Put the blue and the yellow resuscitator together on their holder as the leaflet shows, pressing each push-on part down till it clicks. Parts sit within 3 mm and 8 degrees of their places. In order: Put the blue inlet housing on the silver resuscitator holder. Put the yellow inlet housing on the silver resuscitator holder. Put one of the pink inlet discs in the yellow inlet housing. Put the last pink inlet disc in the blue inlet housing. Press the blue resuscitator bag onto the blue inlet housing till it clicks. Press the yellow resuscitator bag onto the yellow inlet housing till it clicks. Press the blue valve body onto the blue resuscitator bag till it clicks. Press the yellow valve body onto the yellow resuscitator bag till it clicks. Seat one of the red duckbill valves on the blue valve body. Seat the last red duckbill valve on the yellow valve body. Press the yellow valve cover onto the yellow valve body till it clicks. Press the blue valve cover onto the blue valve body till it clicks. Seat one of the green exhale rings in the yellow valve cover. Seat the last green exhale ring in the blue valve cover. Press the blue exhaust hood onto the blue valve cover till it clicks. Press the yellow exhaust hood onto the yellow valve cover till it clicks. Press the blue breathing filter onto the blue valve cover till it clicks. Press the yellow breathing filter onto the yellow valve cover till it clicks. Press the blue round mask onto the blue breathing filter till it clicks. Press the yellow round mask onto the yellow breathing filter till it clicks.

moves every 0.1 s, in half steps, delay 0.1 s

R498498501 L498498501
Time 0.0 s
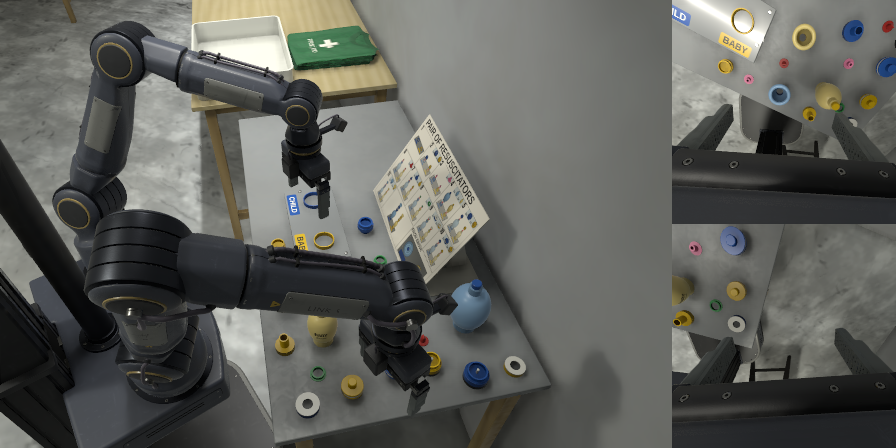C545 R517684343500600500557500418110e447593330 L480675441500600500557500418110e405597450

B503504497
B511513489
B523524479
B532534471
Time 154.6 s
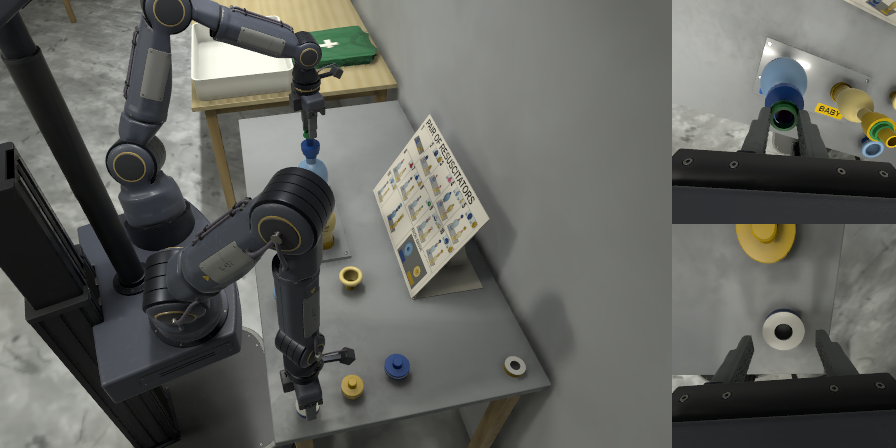C545 R480747363500600500528500404068e482610366 L477690521500600500545500411029e409597500

L498490499504500493500
L496492499506500485500
L496494499509500484500
L496494499509500484500
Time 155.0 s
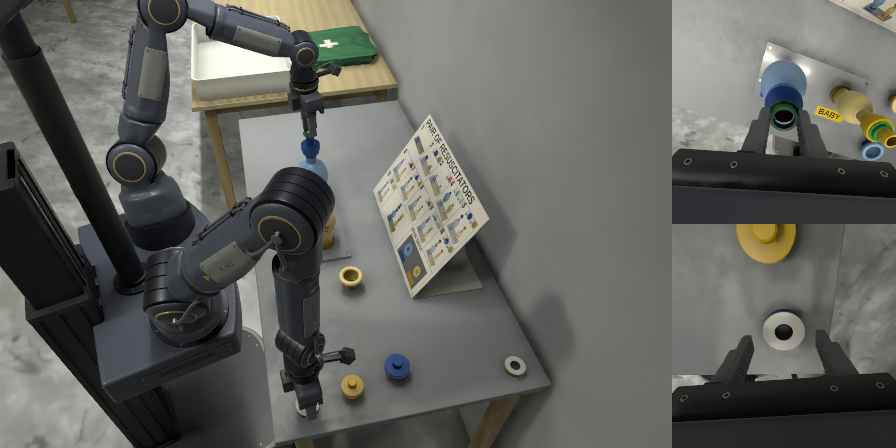C545 R480747363500600500528500404068e482610366 L477689521505600502545500411029e406595499

L498496499506500487500
L498498501505500491500
hold
hold
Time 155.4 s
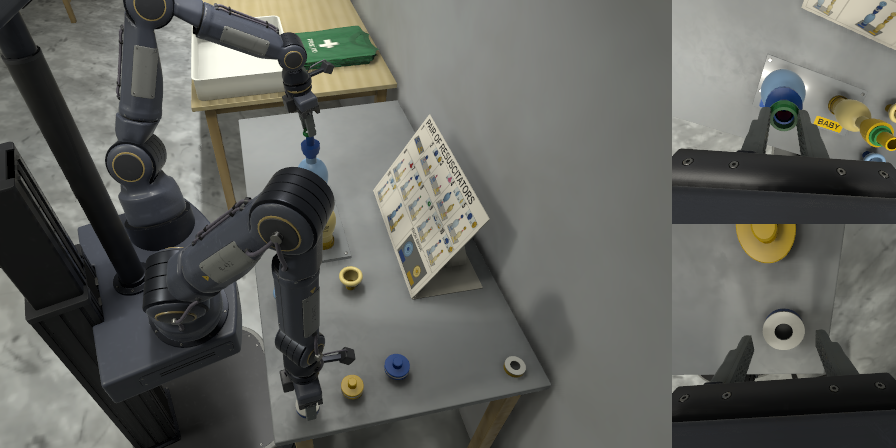C545 R480747363500600500528500404068e482610366 L477688522514599507545500411029e401593498

hold
L498502499
L497506497
L497508497
hold
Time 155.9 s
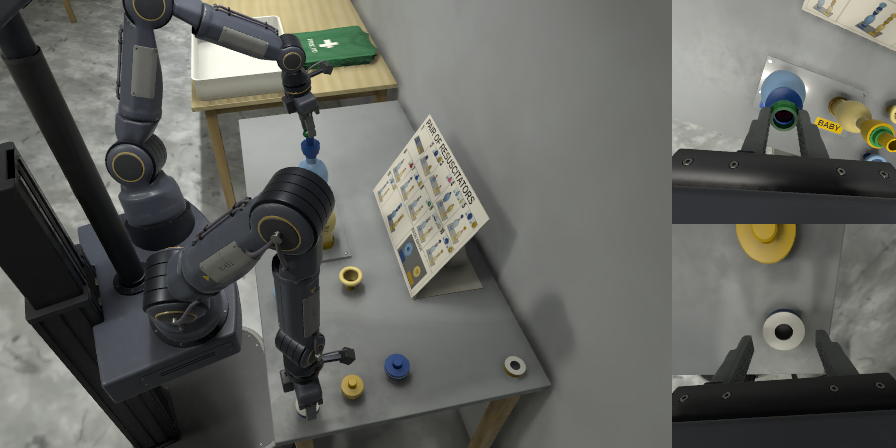C545 R480747363500600500528500404068e482610366 L476689521515599507545500411029e401593498

L499502502499500502500
L501500502497500503500
L501502502496500507500
L500504500493500511500
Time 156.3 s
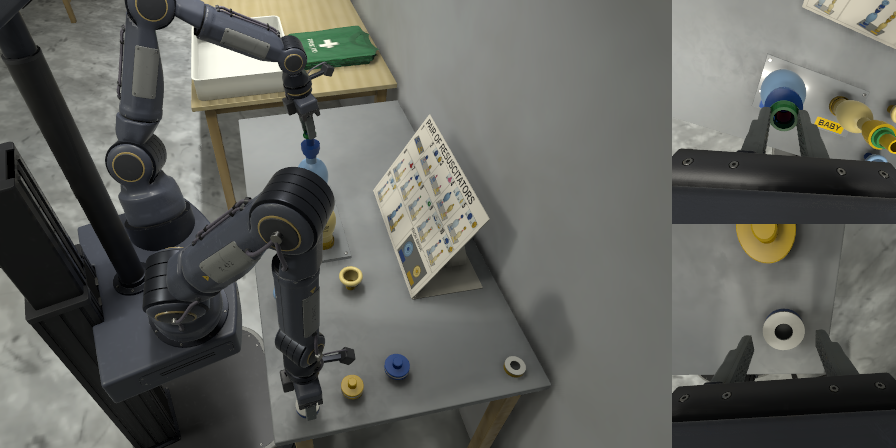C545 R480747363500600500528500404068e482610366 L477690521513599507545500411029e403594499

L498506499491502516500
L496504499491500518500
L496502499494500513500
hold
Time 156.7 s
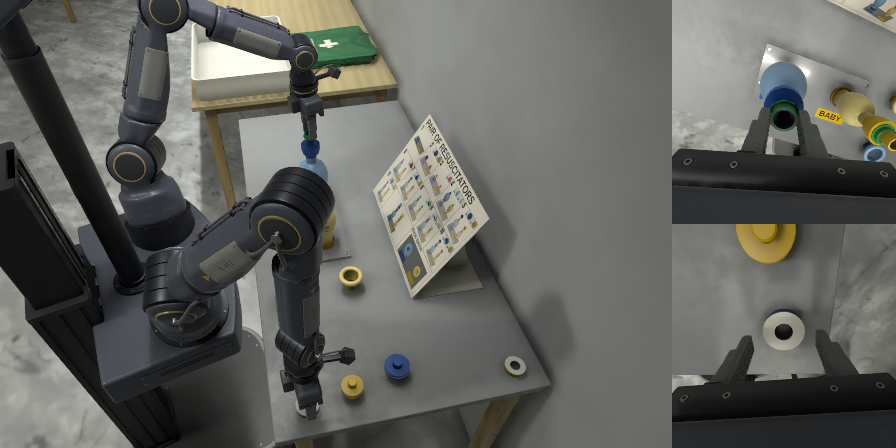C545 R480747363500600500528500404068e482610366 L477691522503600501545500410029e408596500

hold
L498500499
hold
R498504501 L498506499
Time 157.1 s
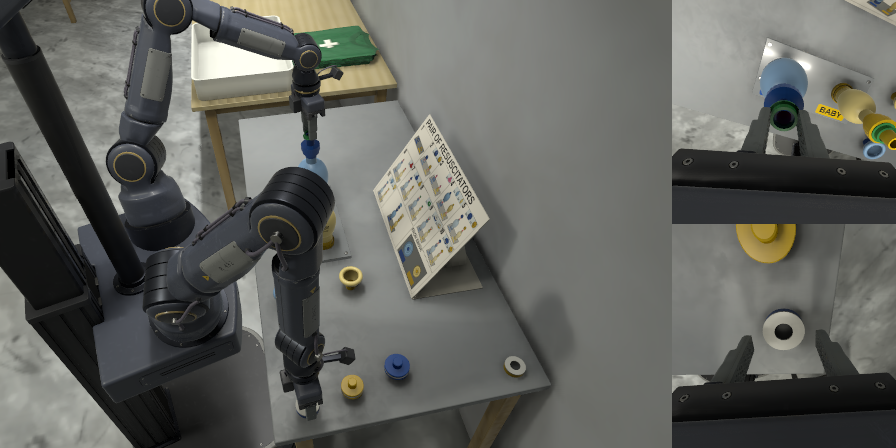C545 R480747363500600500528500404068e482610366 L477691521501600500544500410029e410597500

R498514501 L498516499
R499524502 L498524501
R500532500e548544552 L498526501
R500530500e541544546 L498520499
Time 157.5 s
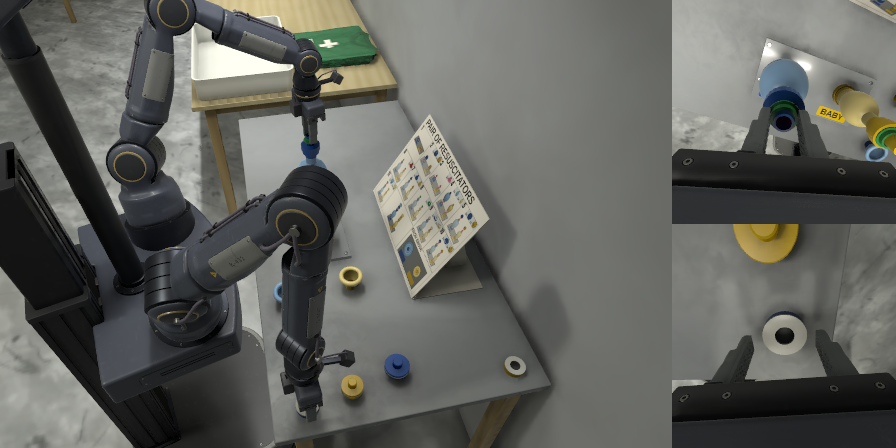C545 R480750363500600500528500404068e486613371 L477695521500600500544500410029e411597500

R498522499 L498514499
R498510499
R498504499
hold
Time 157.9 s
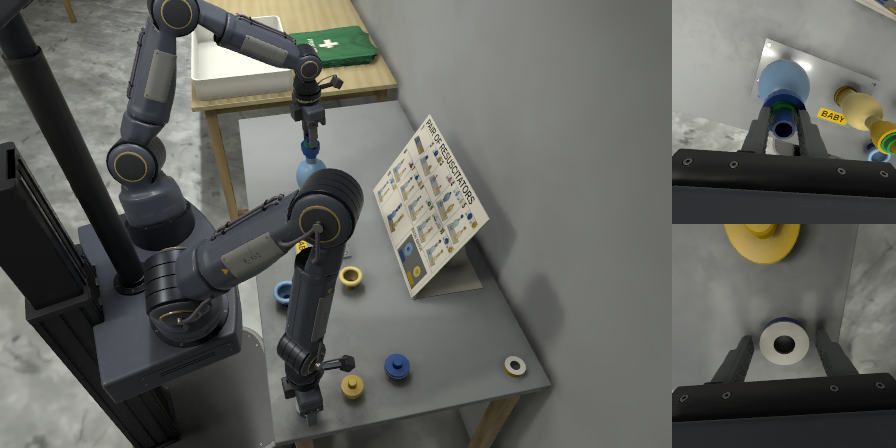C545 R480755363500600500528500404068e493620378 L477697521501600500544500410029e412598501

hold
hold
R498498499500500500469 L498500499500500500513
hold
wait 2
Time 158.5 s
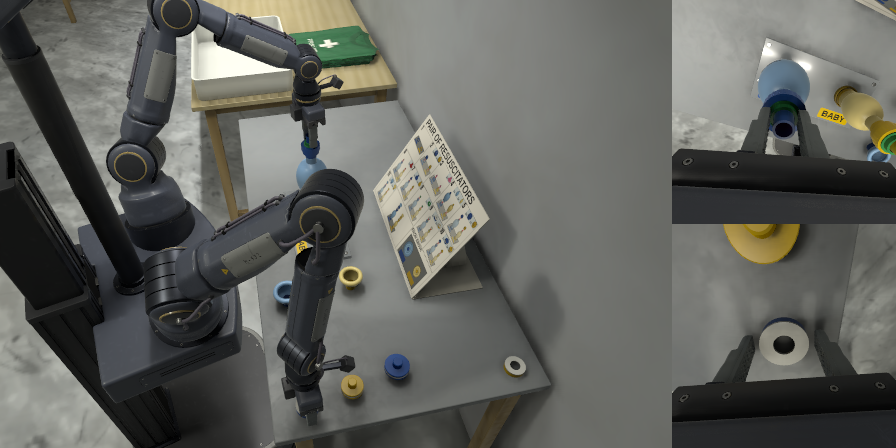C545 R480755363500600500528500404058e493620378 L477697521500600500544500410036e412598501

hold
hold
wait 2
R498486501 L498488499
R499470504 L498474501
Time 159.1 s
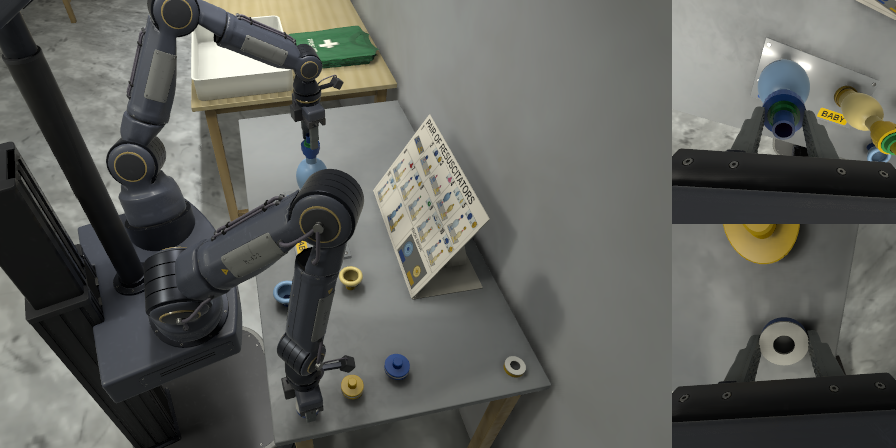C545 R480754363500600500528500404050e493620378 L477697521500600500544500410042e412598501

R500452515 L493460502
R505442526 L490450506
R511430544501500498500 L481450509
R514426562501498498500 L471460515
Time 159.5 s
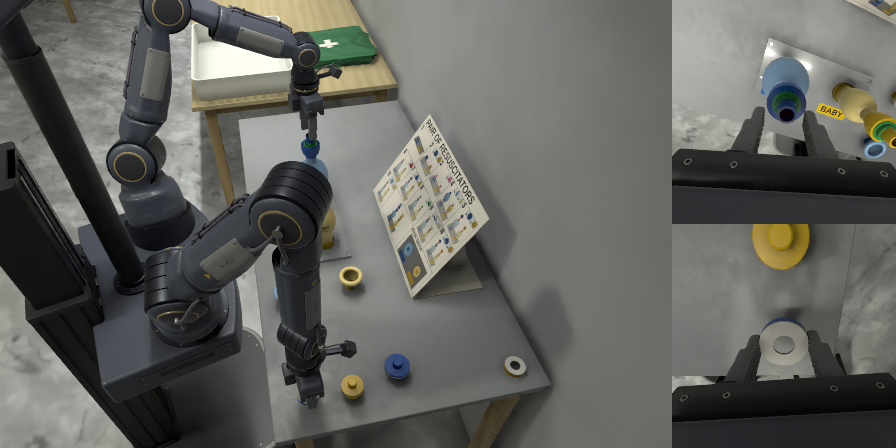C545 R481744367500600500528500404050e481609368 L476689522501600500545500410042e409597500

R512426584501496498500 L456474525
R509436596502494499500 L442490536
R508442602502494499500 L430508543
R508448602502494499500 L423524547
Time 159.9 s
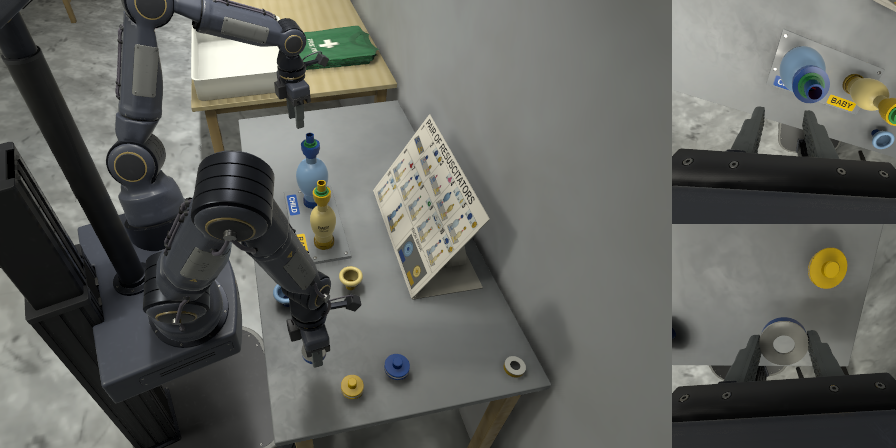C545 R484730385502600500531499405050e465599361 L466685528501600500544500410042e400594501

R505450605502494499500 L419536553
R500452606503494497500 L421544553
R496456605503492497500 L428548551
R494458604503492497500 L433546550
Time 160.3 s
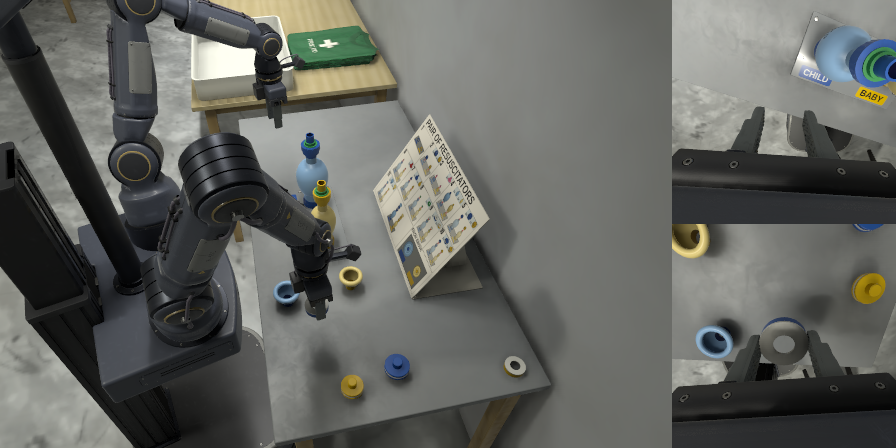C545 R484719406504600501535500406050e461596366 L450693539501600500544500410042e392594504

R492456606501492496500 L442542544
R490454605501492496500 L453534537
R488452605503492497500 L466524526
R489452603503490497500 L479516517
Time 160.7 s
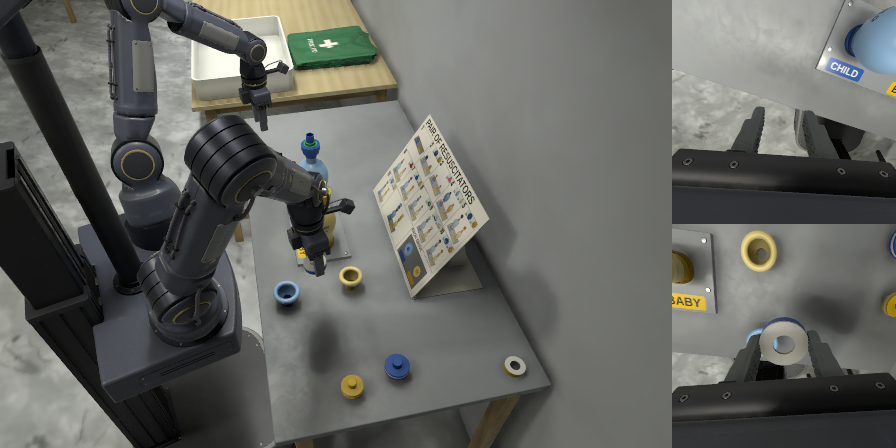C545 R483710429506600502541499409050e463595374 L439701548501600500544500410042e391595507

R489450601503490497500 L490508508
R491448601504490495500
R491446601504490495500 L498498499
R493446602503490497500
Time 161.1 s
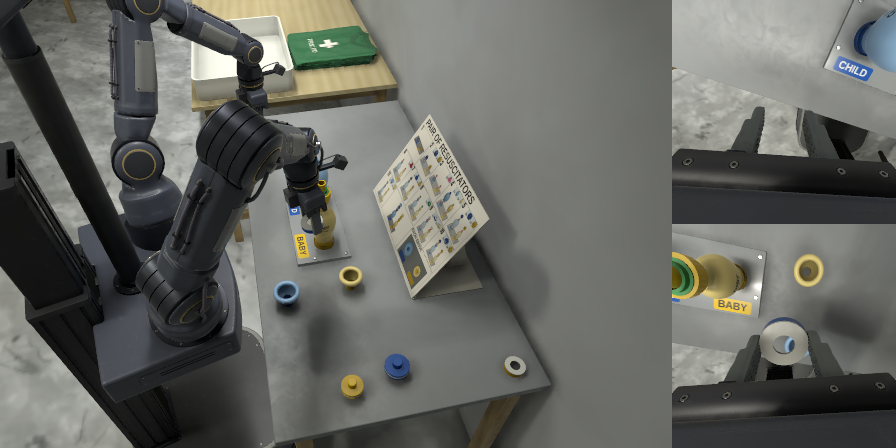C545 R481699450509600504547500412050e464596383 L437703550500600500544500410042e391595508

R496448600503492497500
R497450601503492497500
R497452603503492497500
R497456603503494497500
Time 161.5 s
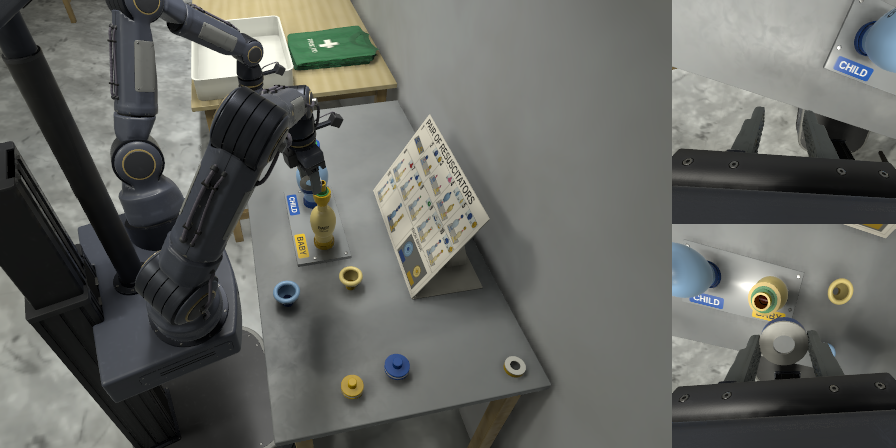C545 R480689472511599506552500415050e465598395 L437703550500600500544500410042e391595508

R496460605503494497500
R495464609503494497500
R493474608503494497500
R490480611503494497500
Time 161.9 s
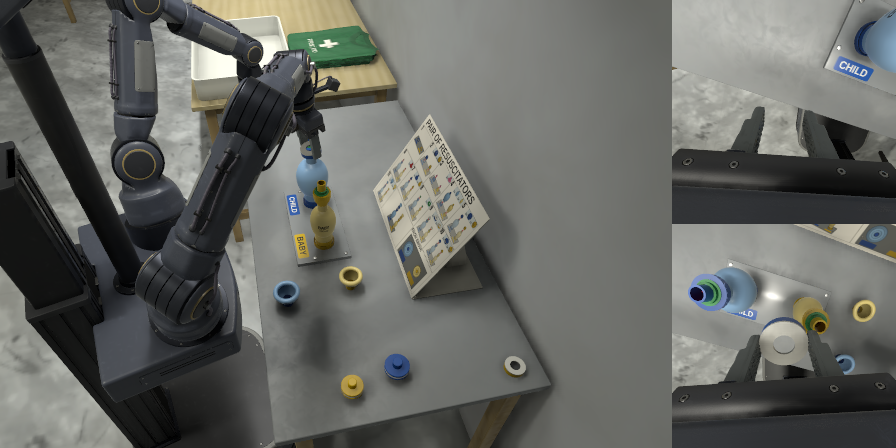C545 R479681495512599508556500417050e466603412 L437703550500600500544500410042e391595508

R491494603503494497500
R491508595503496497500e489558586
R493524573
R494538552502498499500
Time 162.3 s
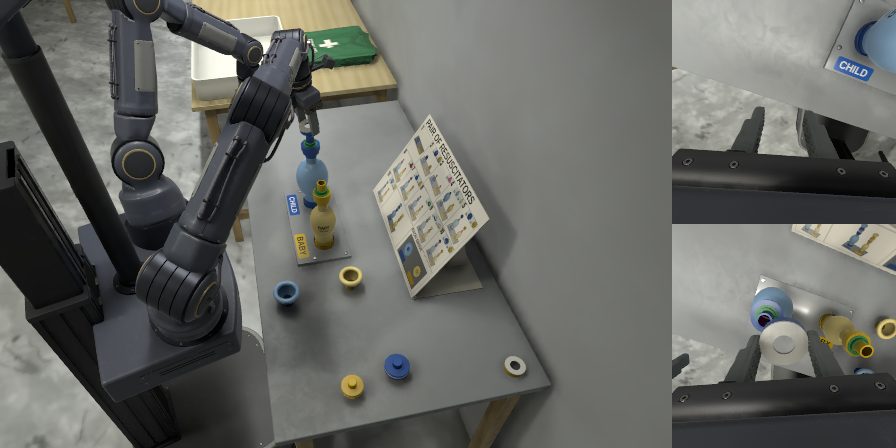C545 R477681516513599509559499419050e463614431 L437703550501600500544500410042e391595508

R497538526
R498528508
R498516499
hold
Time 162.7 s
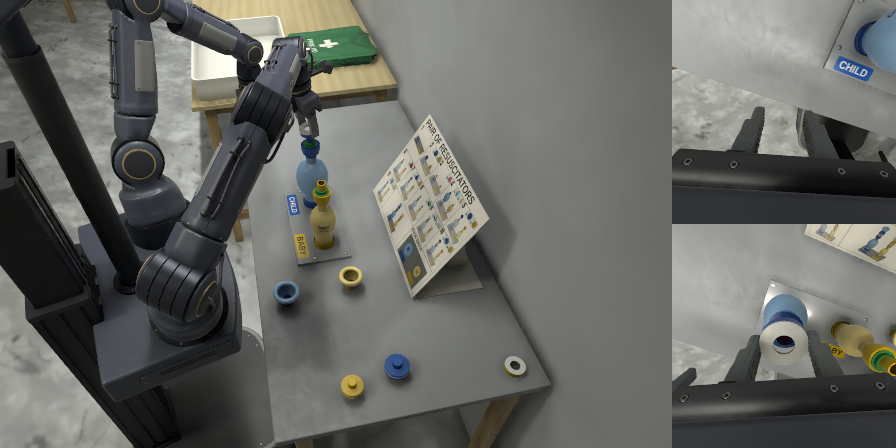C545 R476688522514599510559500420050e462620438 L437703550500600500544500410042e391595508

R501500498
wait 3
R499498496
R500498494 L500498494
hold
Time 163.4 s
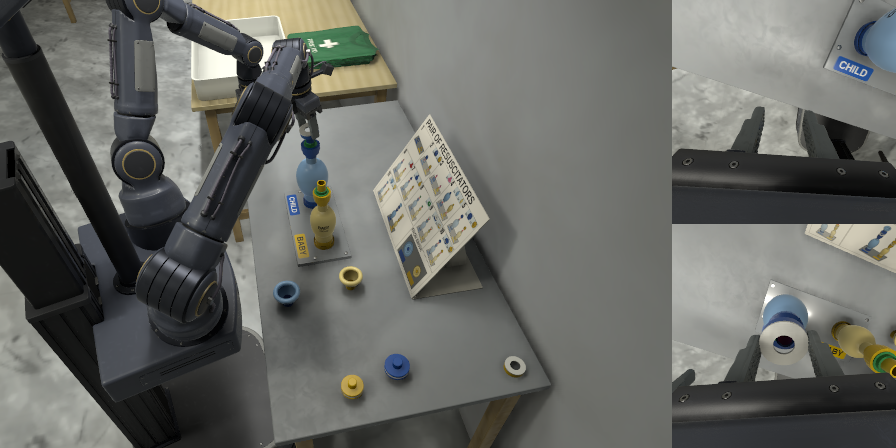C545 R476689522514599510559500420050e462620438 L437703550500600500544500410042e391595508

hold
L501498498
hold
hold
R499506498
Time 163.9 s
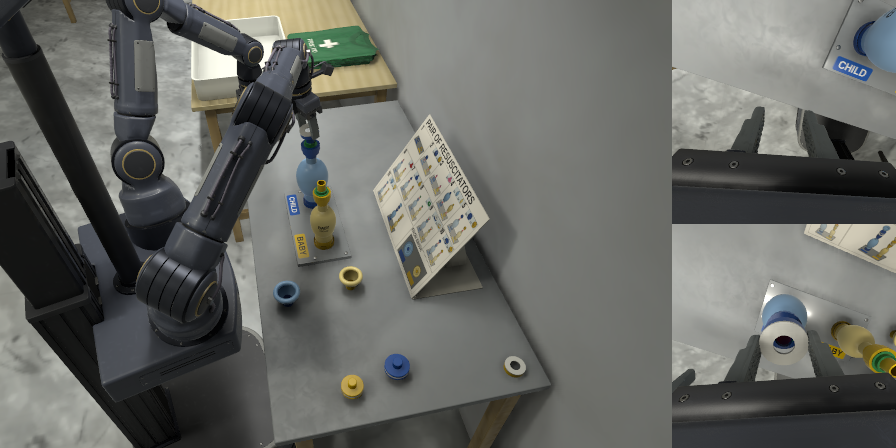C545 R476689521514599510559500420050e462620438 L437703549500600500544500410042e391595508

R499514498
R499516496
R499512496
R499508498
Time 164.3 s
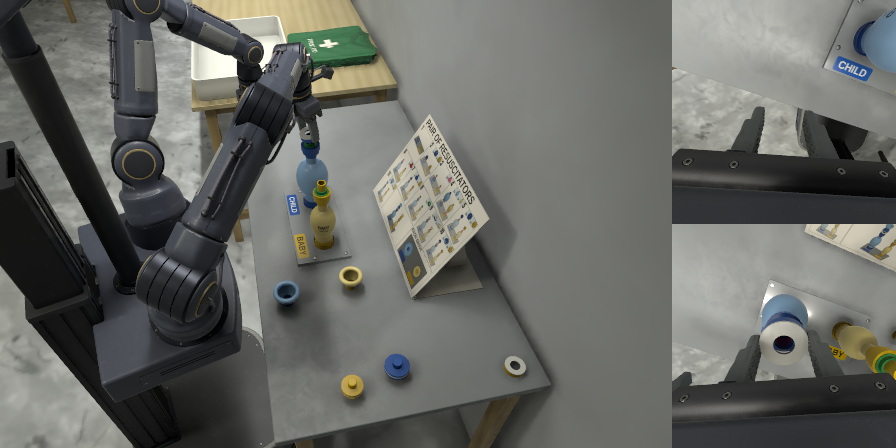C545 R476691521514599510559500420050e463621438 L437703549500600500544500410042e391595508

R501506498
R502502499499500502500
R502500499497500503500
R500502500496500507500
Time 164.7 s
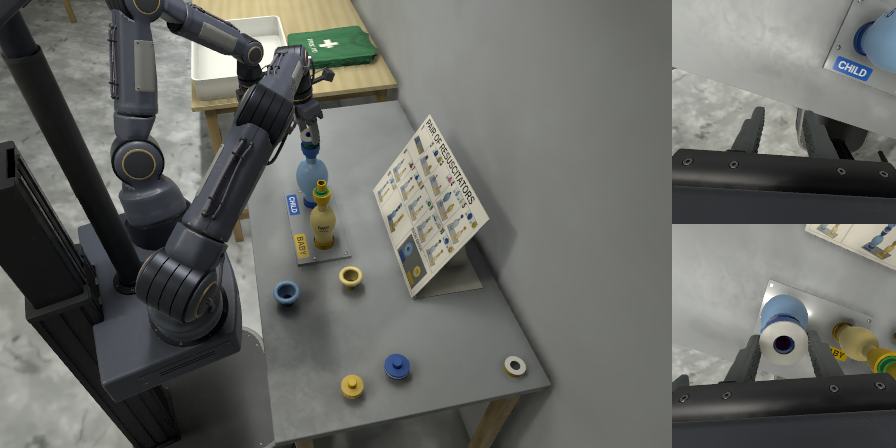C545 R477692521513599509559500420050e463621438 L437703549500600500544500410042e391595508

R499504498492500512500
R497504495489500518500
R495504495487500517500
R497502495491500512500
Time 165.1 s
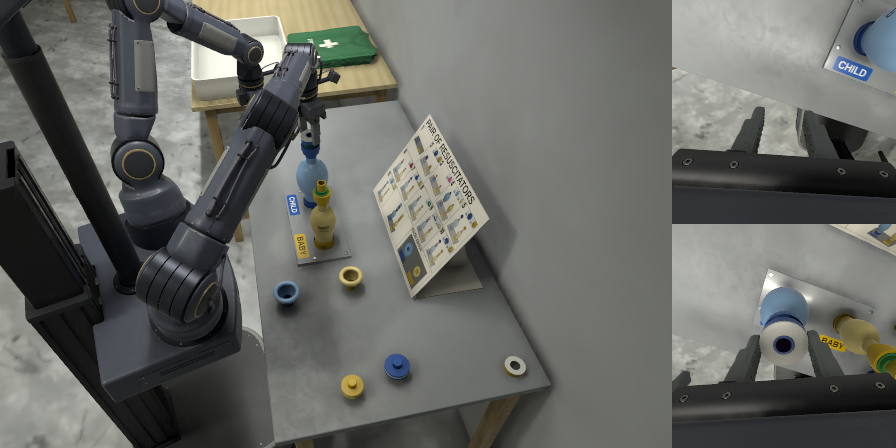C545 R477694521503600503559500420050e464626441 L437703549500600500544500410042e391595508

hold
hold
hold
R499512498
R499524498
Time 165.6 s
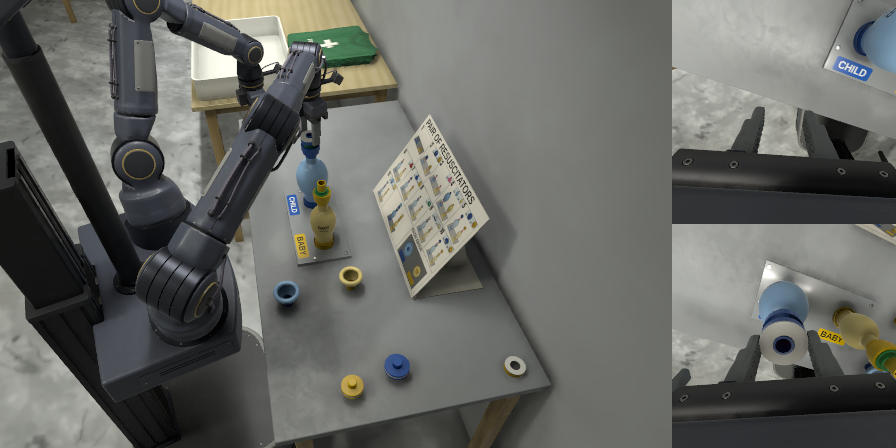C545 R477694521500600500559500420050e464630444 L437703549500600500544500410042e391595508

R499528498
R501520498
R499520498
R499524498
